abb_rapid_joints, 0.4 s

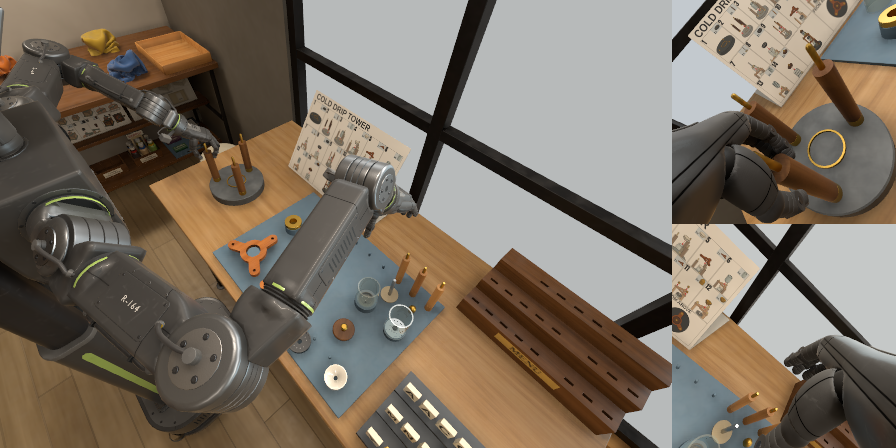R joints 128 80 -115 97 -93 66 -162, 519 -442 335, 0 0 -100, 100 0 0, 81, tips 13 -10 103, 18 89 104, 3 90 105, -11 90 102, -24 88 86. L joints 95 73 -116 136 44 -52 60, 418 216 145, -3 0 -100, -95 31 3, 30, tips 13 -18 104, 20 -61 106, 5 -61 106, -8 -34 55, -18 -33 50. Torso joints 750. Base. Camera 169 -658 820, 44 44 -78, 74 -67 3
T_ROB_R: MoveAbsJ [128.0,80.1,-114.7,97.4,-93.1,66.5,-162.1], vmax, fine, tool0;
T_ROB_R: g_MoveTo 80.6;
T_ROB_R: Set_thumb [12.6,-10.4,103.3];
T_ROB_R: Set_index [17.7,89.0,104.3];
T_ROB_R: Set_middle [3.3,89.6,105.3];
T_ROB_R: Set_ring [-10.5,89.9,102.2];
T_ROB_R: Set_little [-23.7,87.8,85.8];
T_ROB_L: MoveAbsJ [95.3,73.1,-115.7,135.6,44.5,-52.5,60.5], vmax, fine, tool0;
T_ROB_L: g_MoveTo 29.6;
T_ROB_L: Set_thumb [13.1,-18.4,104.0];
T_ROB_L: Set_index [20.3,-60.6,105.7];
T_ROB_L: Set_middle [5.5,-60.7,105.6];
T_ROB_L: Set_ring [-8.0,-34.2,55.5];
T_ROB_L: Set_little [-18.1,-33.0,49.7];
Set_torso [750.5];
Set_base [0.0,0.0,0.0];

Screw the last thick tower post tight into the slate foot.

T_ROB_R: MoveAbsJ [127.2,80.3,-113.9,97.5,-93.3,66.6,-162.1], vmax, fine, tool0;
T_ROB_L: MoveAbsJ [104.6,54.9,-126.7,137.8,41.2,-79.6,115.9], vmax, fine, tool0;
T_ROB_L: g_MoveTo 28.9;
T_ROB_L: Set_thumb [13.2,-18.3,104.0];
T_ROB_L: Set_index [20.3,-59.7,105.7];
T_ROB_L: Set_middle [5.8,-60.2,105.5];
T_ROB_L: Set_ring [-8.1,-34.1,55.2];
T_ROB_L: Set_little [-17.9,-33.0,49.9];
Set_base [0.0,0.1,0.0];
